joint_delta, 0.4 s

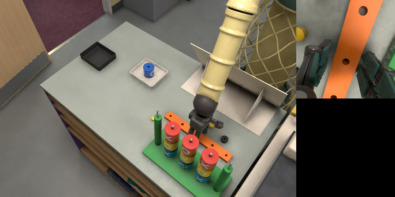R joints 106 -6 -1 74 4 -31 -78, 860 -160 26, 1 0 -100, 98 -18 1, 54. Torso joints 819. Camera 1402 -37 1045, -48 -32 -82, -52 85 -3

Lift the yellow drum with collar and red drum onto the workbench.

R537548538530560525555500
